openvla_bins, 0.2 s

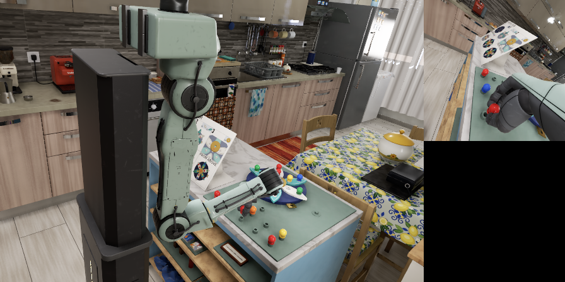R 126 271 1209, -11 88 47, -17 -48 86, 13, tips 19 38 149, 31 69 150, 8 70 150, -13 49 71. Base. Camera 812, 11 -90 -43

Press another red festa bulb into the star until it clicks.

136 110 125 128 133 130 1 128 128 128 128 128 128 128 128 128 128 128 127 128 128 128
